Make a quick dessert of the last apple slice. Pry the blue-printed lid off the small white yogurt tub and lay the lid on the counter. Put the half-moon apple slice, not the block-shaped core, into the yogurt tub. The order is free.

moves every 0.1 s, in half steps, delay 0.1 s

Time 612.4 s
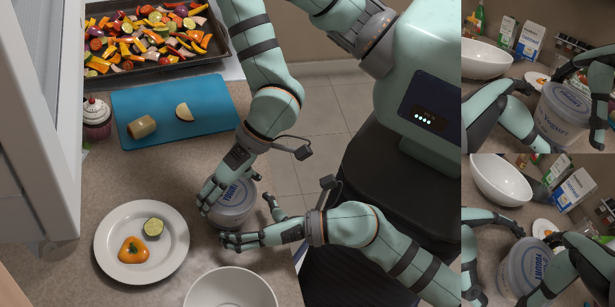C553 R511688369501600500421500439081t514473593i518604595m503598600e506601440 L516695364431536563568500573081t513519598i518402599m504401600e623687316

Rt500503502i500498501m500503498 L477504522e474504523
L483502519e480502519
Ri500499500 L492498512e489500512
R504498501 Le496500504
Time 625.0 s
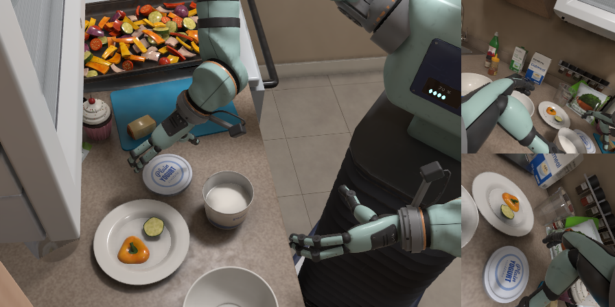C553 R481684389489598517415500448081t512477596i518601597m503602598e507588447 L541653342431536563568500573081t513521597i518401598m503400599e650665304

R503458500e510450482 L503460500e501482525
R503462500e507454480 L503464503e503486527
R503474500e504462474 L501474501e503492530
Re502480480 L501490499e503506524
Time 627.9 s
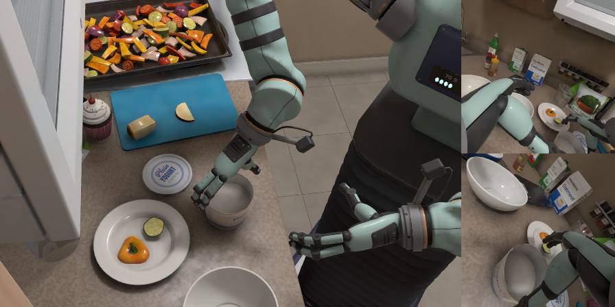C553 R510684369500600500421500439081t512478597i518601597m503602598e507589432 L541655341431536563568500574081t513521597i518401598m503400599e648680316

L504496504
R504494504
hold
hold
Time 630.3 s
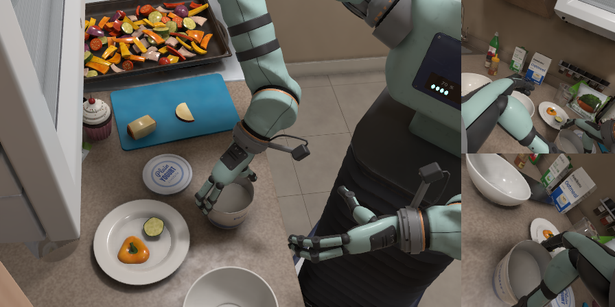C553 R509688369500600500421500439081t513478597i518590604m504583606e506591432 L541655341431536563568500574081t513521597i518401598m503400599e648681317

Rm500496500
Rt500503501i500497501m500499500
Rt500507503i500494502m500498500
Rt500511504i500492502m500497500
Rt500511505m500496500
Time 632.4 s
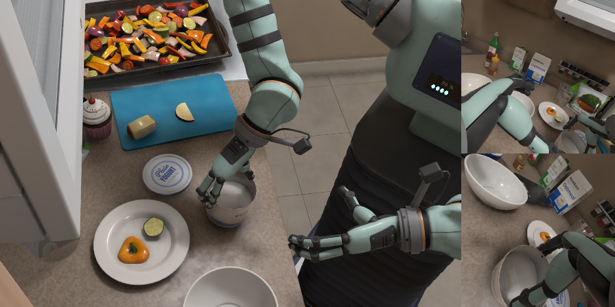C553 R509683369500600500420500439078t513488601i517580607m503577605e507589434 L541655341431536563568500574081t513521597i518401598m503400599e648681317

Rt500502500i500501500
Rt500499499i500504499
Rt500497499i500505499m500501500
Rt500498499i500503499m500501500
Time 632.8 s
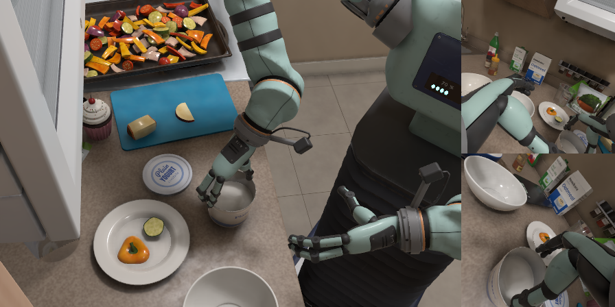C553 R509683369500600500421500439077t513489601i517580607m503577605e507589434 L541655341431536563568500574081t513521597i518401598m503400599e648681317

Rt500500501i500501500m500499500
Rt500493498i501502499m500496500
Rt500494498i501500499m500495500
Rt500496498i500501499m500495500
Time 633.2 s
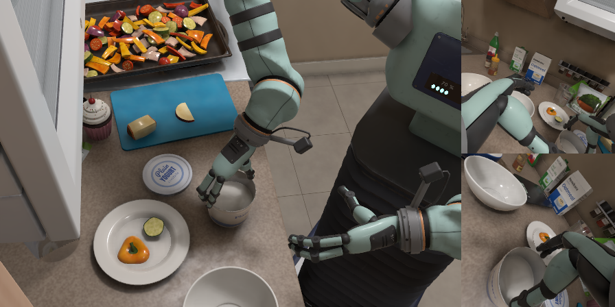C553 R509683369500600500421500439081t513484600i518580607m503575605e507589434 L541655341431536563568500574081t513521597i518401598m503400599e648681317

Rm500498500
Rm500501500
Rt500499500m500501500
Rt500495498
Rt500497498i500506499m500498500
Rt500503500i500502499m500497499
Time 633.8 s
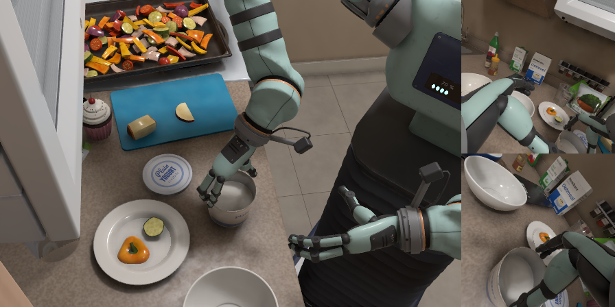C553 R509683369500600500421500439081t513480598i517581607m503574605e507589434 L541655341431536563568500574081t513521597i518401598m503400599e648681317

Rt500509503i500498501m500495500
hold
Rm500497500
hold
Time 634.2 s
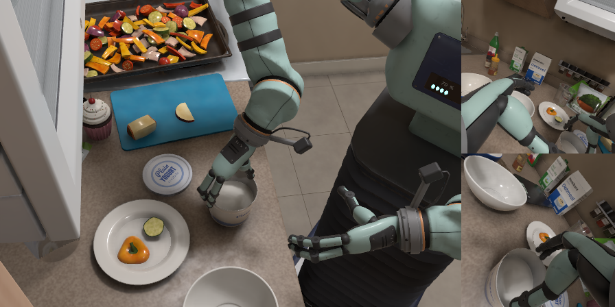C553 R509683369500600500421500439075t513488601i517579607m503571605e507589434 L541655341431536563568500574081t513521597i518401598m503400599e648681317

hold
hold
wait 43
R503488503
R503482503t500498500i500504499m500504500
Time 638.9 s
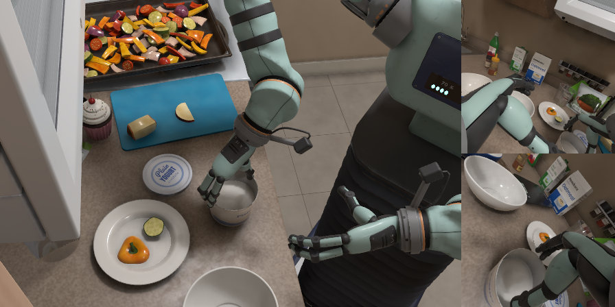C553 R509683369500600500421500439074t513489601i517579607m503571605e507588435 L541655341431536563568500574081t513521597i518401598m503400599e648681317

R506486503t500494498i500513495m500517498
R510494504t500491496i500517492m500526495
R510496504t500492496i500515492m500521495
R509496505i501511494m500515495
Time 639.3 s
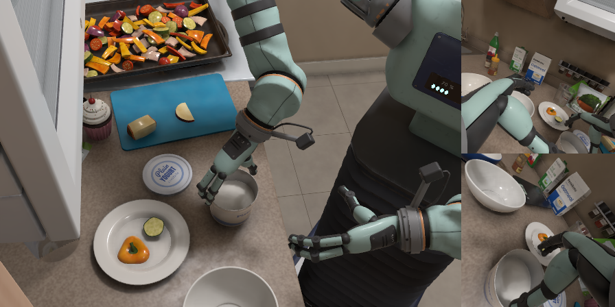C553 R510681370500600500421500439081t513482599i517592602m503590602e508587436 L541655341431536563568500574081t513521597i518401598m503400599e648681317

R510498507
R510498507i500503499
R510496507
R509496505
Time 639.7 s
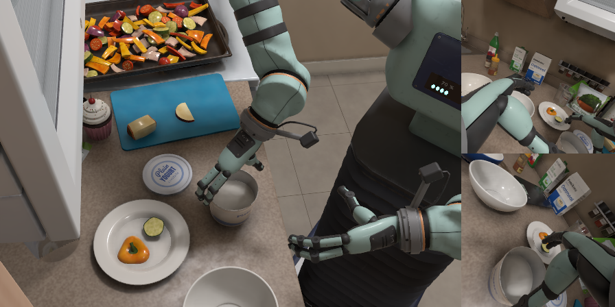C553 R512681371499600500421500439081t513479597i518600597m503600599e508587436 L541655341431536563568500574081t513521597i518401598m503400599e648681317

R507496504
hold
hold
hold
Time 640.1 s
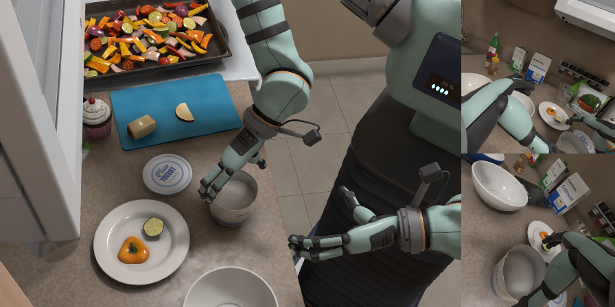C553 R513681371500600500421500439081t513479597i518600597m503600599e508587436 L541655341431536563568500574081t513521597i518401598m503400599e648681317

R503508500
R503516500
R503520503
R503520503499500499500
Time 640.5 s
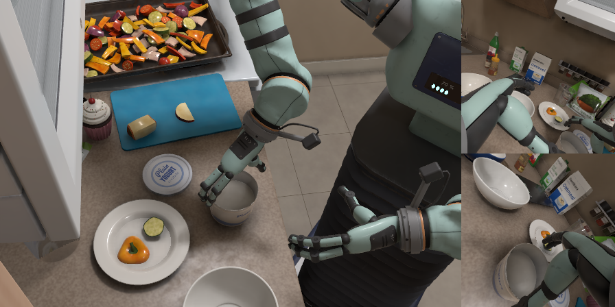C553 R513684371500600500421500439081t513479597i518600597m503600598e507589434 L541655341431536563568500574081t513521597i518401598m503400599e648681317

R501520501
R503516500
R504508501
hold
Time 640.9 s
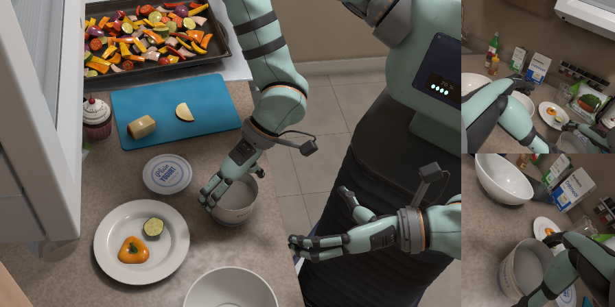C553 R513688371500600500420500439081t513479597i518600597m503600598e506591431 L541655341431536563568500574081t513521597i518401598m503400599e648681317

hold
Rt500502501i500497502m500498502
Rt500504503i500494504m500496503
Rm500495503
Rt500503502i500494504m500495503
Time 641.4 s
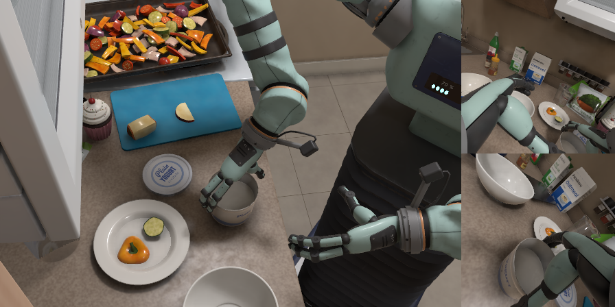C553 R513688371500600500420500439081t513481599i518597600m503598601e506591431 L541655341431536563568500574081t513521597i518401598m503400599e648681317

Rt500502501i500497502m500495503
Rt500502501i500498501m500495503
Rt500502501i500499500m500495502
Rt500503502m500495501
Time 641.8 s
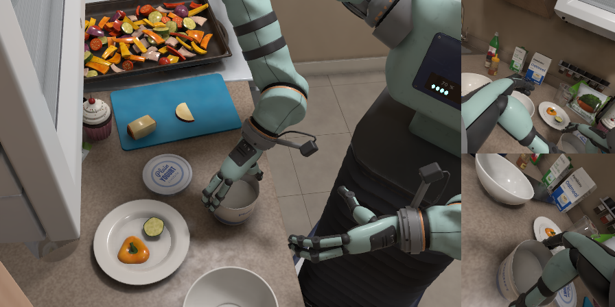C553 R513688371500600499420500439081t513483600i518593602m503592604e506591431 L541655341431536563568500574081t513521597i518401598m503400599e648681317

Rt500499499m500495501
Rm500495501
Rm500494500
hold
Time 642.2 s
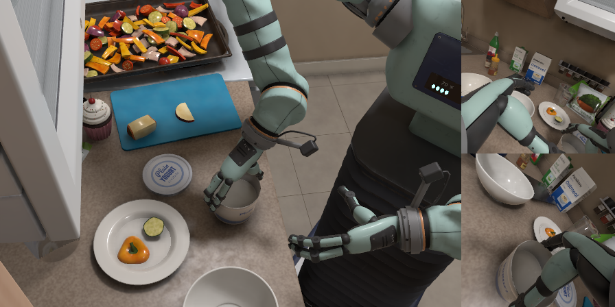C553 R513688371500600500420500439081t513483600i518593603m503586606e506591431 L541655341431536563568500574081t513521597i518401598m503400599e648681317

Rm500496500
Rt500506502i500493502m500499500
Rt500513504i500490503m500498500
Rt500518505i500488504m500496501
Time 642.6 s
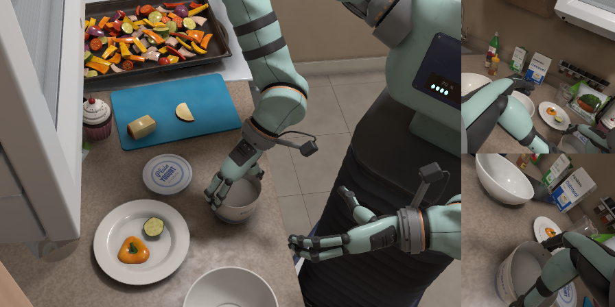C553 R513688371500600500420500439081t513485600i518590604m503583605e506591432 L541655341431536563568500574081t513521597i518401598m503400599e648681317

Rt499515504m500495500
hold
Rm500494500
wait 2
R500490500
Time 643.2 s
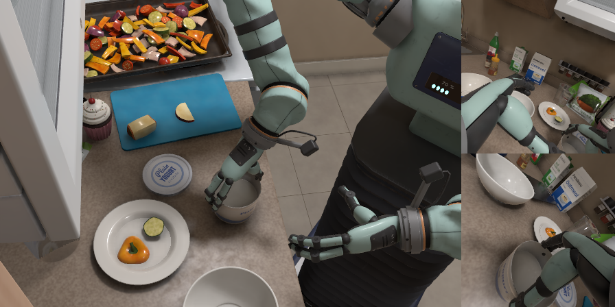C553 R513688372501600500420500439081t513486601i518589604m503584605e506591432 L541655341431536563568500574081t513521597i518401598m503400599e648681317

R500482500
R501476501
R504472501
R504472501e502492515
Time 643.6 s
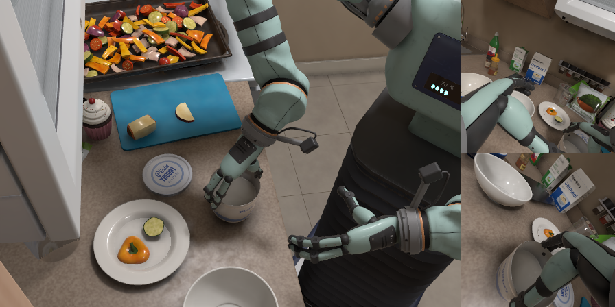C553 R513685371500600500420500439081t513487602i518590604m503584605e507589434 L541655341431536563568500574081t513521597i518401598m503400599e648681317

R503476500t499512502i499489503m501492500e502496513
R503484500
hold
hold
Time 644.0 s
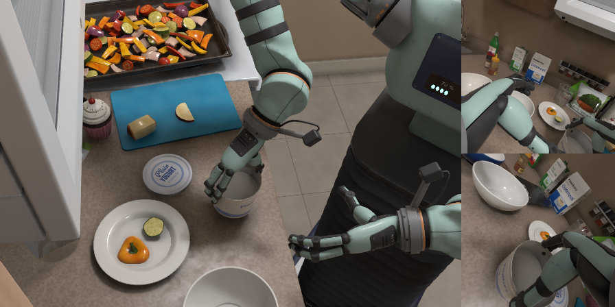C553 R513681371500600500420500439081t513488602i518590604m504585605e507588436 L541655341431536563568500574081t513521597i518401598m503400599e648681317

R501496501
Rt499509502i499488503m500491501
R493494505
R475490507
R455488511
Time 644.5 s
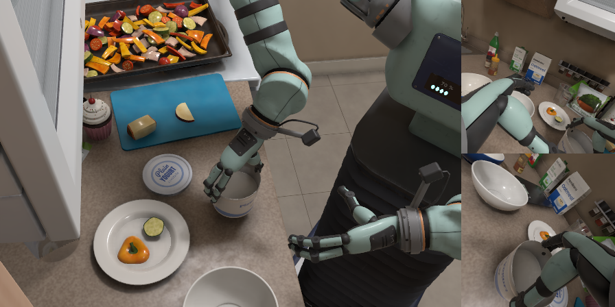C553 R511681372500600500421500439081t513488602i518588604m504584606e507588439 L541655341431536563568500574081t513521597i518401598m503400599e648681317

R439488517
R427490521
R425492521
R426494520
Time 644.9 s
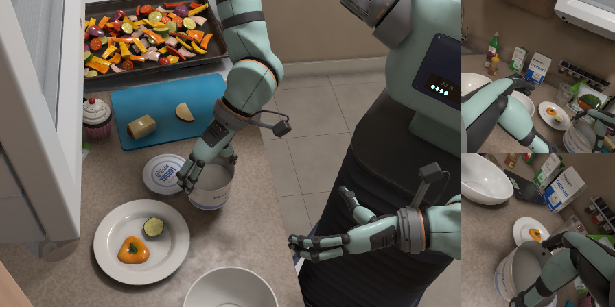C553 R496679375501600500421500439081t513487602i517588604m503584606e505591450 L541655341431536563568500574081t513521597i518401598m503400599e648681317

R426494520e495518530
R426494520e496516526
R427496521e498510514
R427496521e497508506
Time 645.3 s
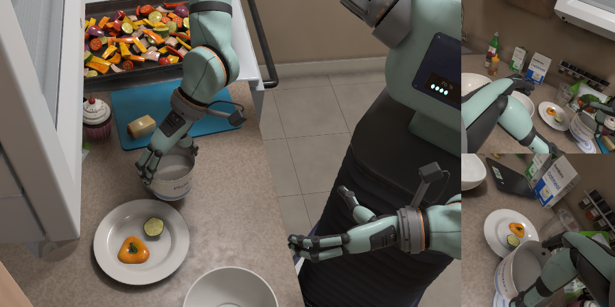C553 R479679380501600500421500439081t513487602i517588604m503584606e505594456 L541655341431536563568500574081t513521597i518401598m503400599e648681317

R426494520e497506500
R427494518e497506495
R429496519e495508490
R441500517
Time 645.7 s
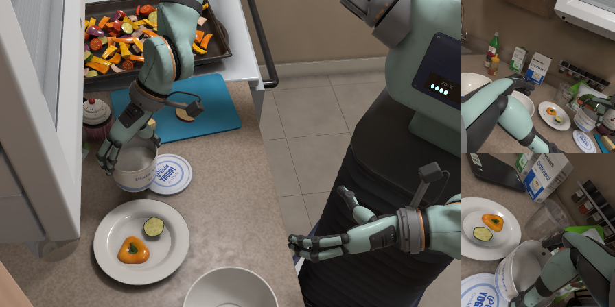C553 R462680384501600500421501439081t513487602i517588604m503584606e504596456 L541655341431536563568500574081t513521597i518401598m503400599e648681317

R461506511t498510502i500491503
R479514505e497496468
R493520505e498496466
R500522503e497502473
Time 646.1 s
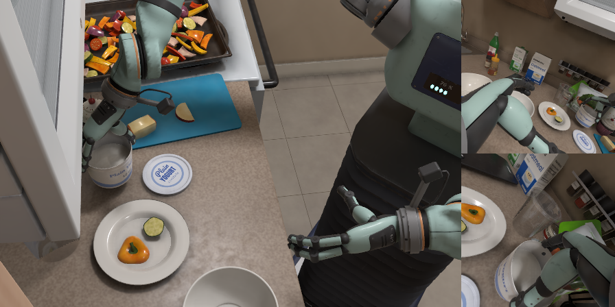C553 R453683386501600499421500439081t513487602i518590604m503584606e503595451 L541655342431536563568500574081t513521597i518401598m503400599e648681317

R503522500e493512481
R504514501
R504504501
hold
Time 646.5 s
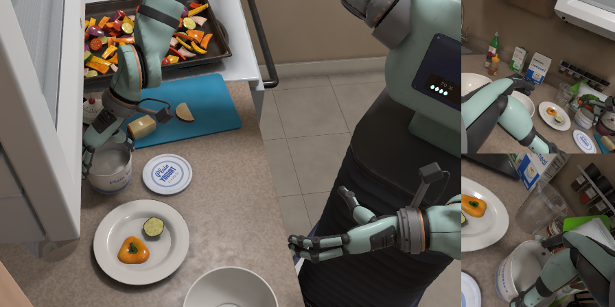C553 R453688386500600499420500439081t513487602i518590604m503584606e503597449 L541655341431536563568500574081t513521597i518401598m503400599e648681317

hold
Rt499509502
Rt499504501i499494502m500495500
Rt500501500i500501500m500500501
Rt500499499m500501500
Rt500499499i500501499m500502500
Rt500498499i500503499m500502500
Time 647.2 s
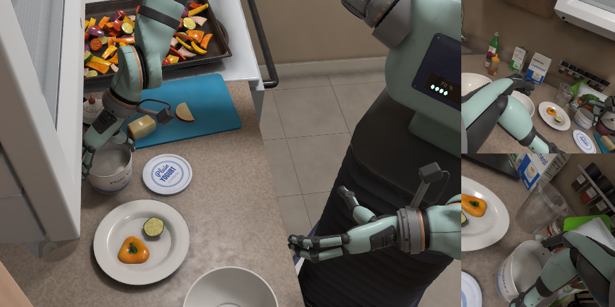C553 R453688386500600500420500439081t513486601i518592603m503586606e503597448 L541655341431536563568500574081t513521597i518401598m503400599e648681317

Rt498498499i500505497m500503500
Rt504492496i499505496m500513494
Rt500491495i500509493
Rt500494497i500507495m500510494
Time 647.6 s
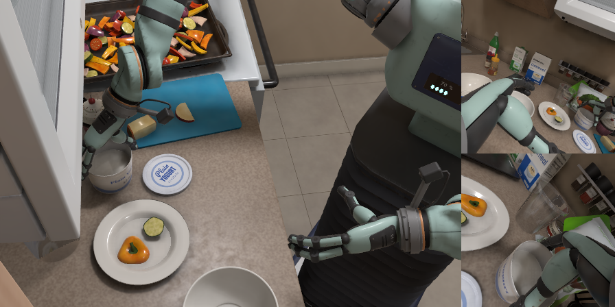C553 R453688386500600500420500439081t514478597i518597601m503596602e503597449 L541655341431536563568500574081t513521597i518401598m503400599e648681317

Rt498500499
Rt499503501i500501499
Rt500502501
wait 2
R504478501
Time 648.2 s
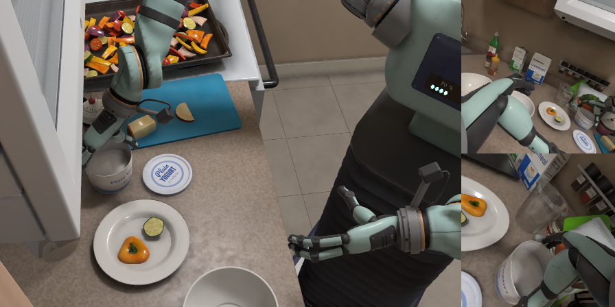C553 R453688386500600500420500439081t513478597i518600597m503601599e503597449 L541655341431536563568500574081t513521597i518401598m503400599e648681317

R504458501
R504452501
R504458501
R503474500
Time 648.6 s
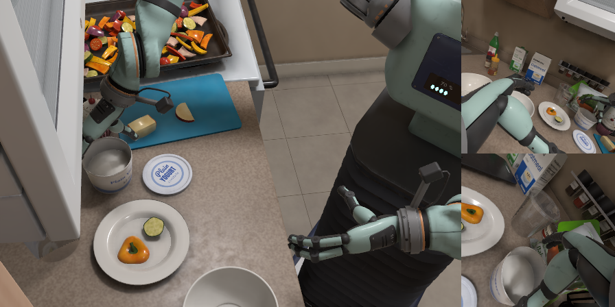C553 R453679386500600499420500439081t513478597i518600597m503601599e504594453 L541655342431536563568500574081t513521597i518401598m503400599e648681317

R503488500
hold
hold
hold
Rt500501501i499498501m500494501
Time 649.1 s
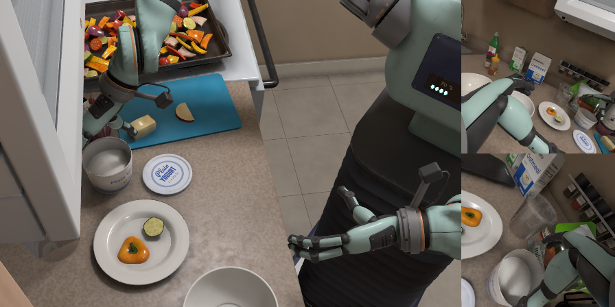C553 R453678386500600500420500439081t513478597i518600597m503601599e504594453 L541655341431536563568500574081t513521597i518401598m503400599e648681317

Rt500505503i497495504m500473501
Rt500508505i496491506m501445484
Rt500509505i496490505m502446466
Rt501507503m502468468
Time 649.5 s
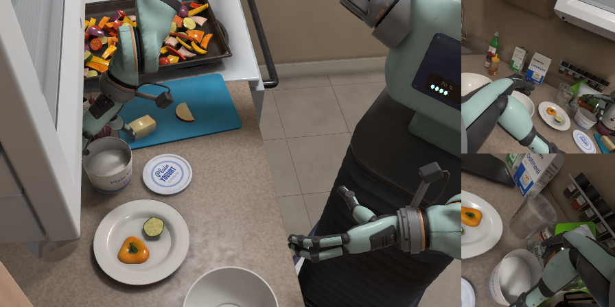C553 R453678386500600500420500439073t513485601i514592603m504547584e504594453 L541655341431536563568500574081t513521597i518401598m503400599e648681317

Rt500505502m501489479
Rt500502501
Rm500499496
R504496504t500507501i500497501
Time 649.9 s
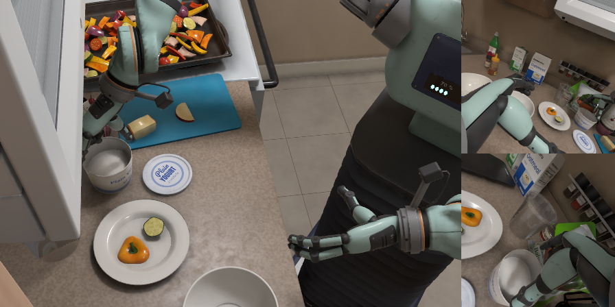C553 R453678386500600500420500439061t513489603i513589604m505537564e504594453 L541655341431536563568500574081t513521597i518401598m503400599e648681317

R517496518500502500500t500510499i500492501m500500499
R530496535500506500500t500511495i500489497
R544496559501508501500t500512488i500488490
R558496576501508499500t500511488i500488487
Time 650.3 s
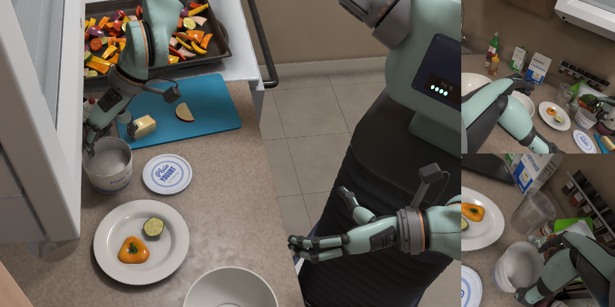C553 R459678394500600500418500442040t513503599i513576601m505537563e506597466 L541655341431536563568500574081t513521597i518401598m503400599e648681317

R568500580500510497500t500506495i500494494e526634647
R571504580501510499500t500503499i500498500m500500498e545632624
R567508584503510500500t500500498i500500498m500500499e562600599
R564518582503510500500t500500499i500501499e571574583
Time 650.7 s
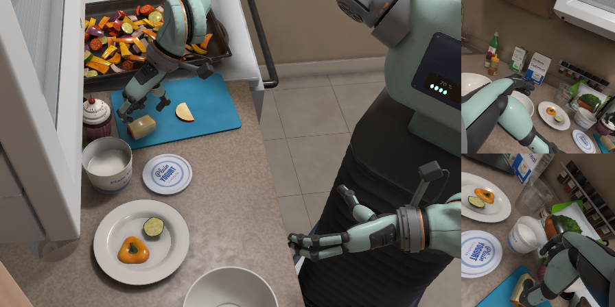C553 R473679412500600499414500449031t513510593i513569595m505537561e515625495 L541655342431536563568500574081t513521597i518401598m503400599e648681317

R561528576503510500500t500502499i500498499m500500499e573556568
R556534569501510499500t500501499i500499498m500500501e572542557
R544530556501508499500t500500499i500500499
R529522540t500502500i500498500m500500499
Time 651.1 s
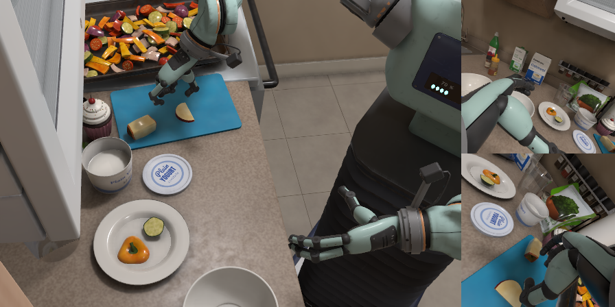C553 R484687427500600499411500455030t513511591i513568592m505537562e531635507 L541655342431536563568500574081t513521597i518401598m503400599e648681317

R515510519t500501499i500500499m500500501
R506502505t500503499i500500499m500500501
Rt500504499i500496498m500500499
Rt500499500i500499500m501500500
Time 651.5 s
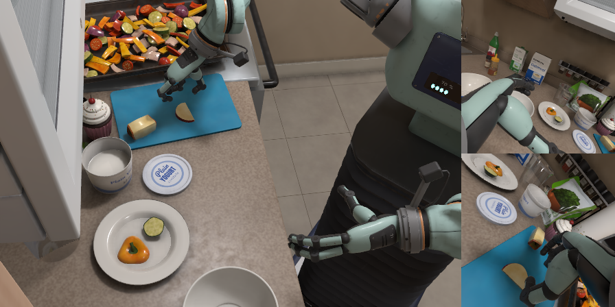C553 R486688429500600500411500455026t513513590i513567591m505537562e534636509 L541655341431536563568500574081t513521597i518401598m503400599e648681317

Rm500500501
Rm500500501
R503504500499502501500
R503520500500504503500
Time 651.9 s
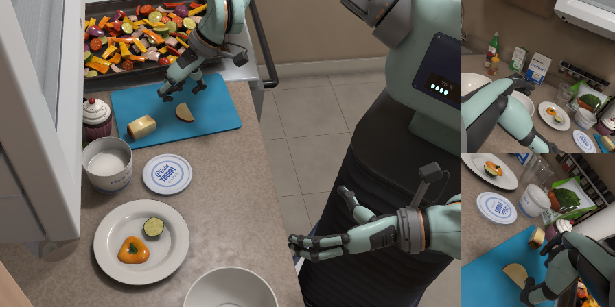C553 R486689429500600500410500456028t513511591i513567591m505537563e534637509 L541655342431536563568500574081t513521597i518401598m503400599e648681317

R503530500500504503500
R501534501499504501500
R501532501499504501500
R501524501
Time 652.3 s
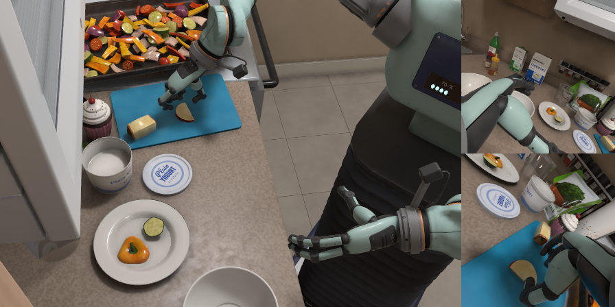C553 R486697429499600499409499459028t513511591i513567592m505537563e534642508 L541655341431536563568500574081t513521597i518401598m503400599e648681317

R503516500499502501500
R503514500
R503516500
R503516500
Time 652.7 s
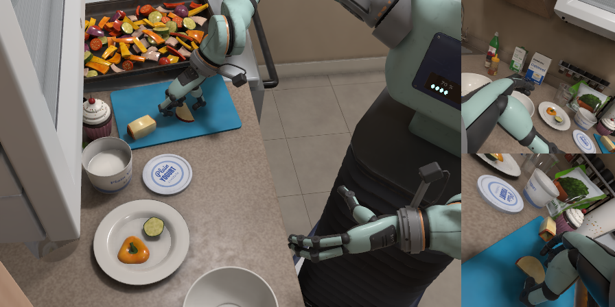C553 R486701429498600499409498459028t513511591i513567592m505537563e535645508 L541655341431536563568500574081t513521597i518401598m503400599e648681317

R503510500
R501508501
hold
hold
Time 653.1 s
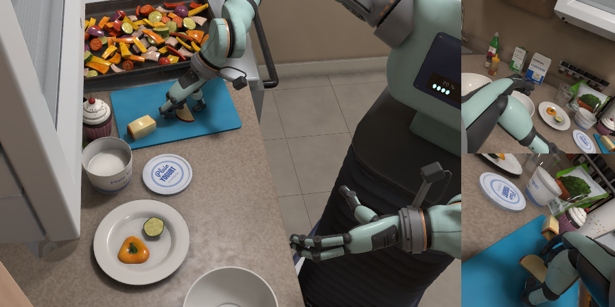C553 R486702429498600499409498459027t513512590i513567591m505537563e535646507 L542655341431536563568500574081t513521597i518401598m503400599e648681317

Rt501502500i500497500
Rt501504500i500495500
hold
Rt501504500i501495500
Ri501495500
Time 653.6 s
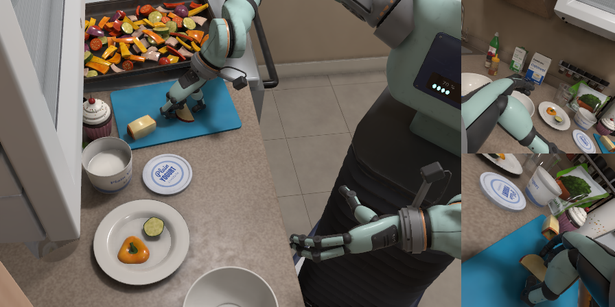C553 R486702429498600499409498459023t513514590i514562591m505537563e535646507 L542655342431536563568500574081t513521597i518401598m503400599e648681317

hold
Rt500498501i500496501
R501504501i500496501
Ri500496501
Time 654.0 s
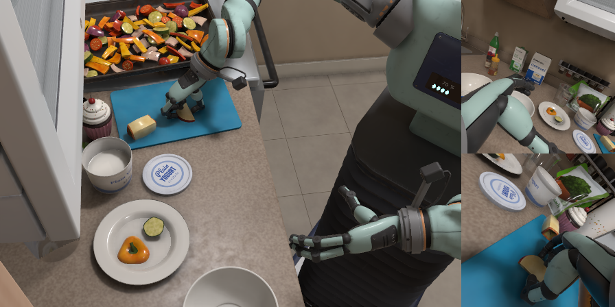C553 R486702429498600499409498459020t513515590i514557591m505537563e535646507 L541655341431536563568500574081t513521597i518401598m503400599e648681317

Ri500496501
Rt501500500i500500501
Rt500503500i500499499m500500499
Rt501505500i501497499m500500497
hold
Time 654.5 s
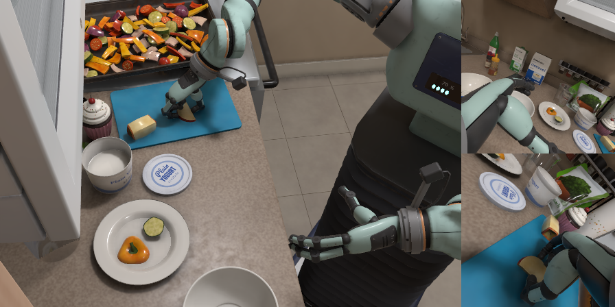C553 R486702429498600499409498459018t513516590i514557591m505537561e535646507 L541655341431536563568500574081t513521597i518401598m503400599e648681317

Ri501495499m500500497
Rm500500497
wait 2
R500500500t500501500i500495499m500500497
R501496499t499500500i500496499
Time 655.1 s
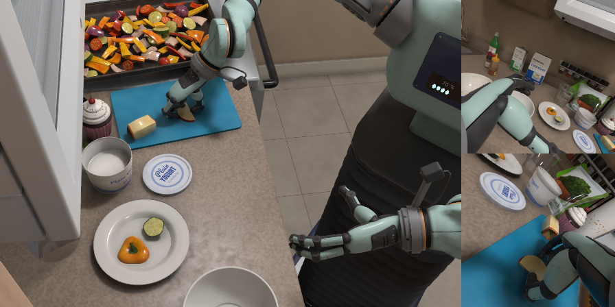C553 R486702429498600499409498459017t514518590i515557591m505537557e535646507 L541655342431536563568500574081t513521597i518401598m503400599e648681317

R505496488501502501500t500499500
R511496475500506500500m500500501
R519496461500508500500i500498499
R523496451500508500500m500500502
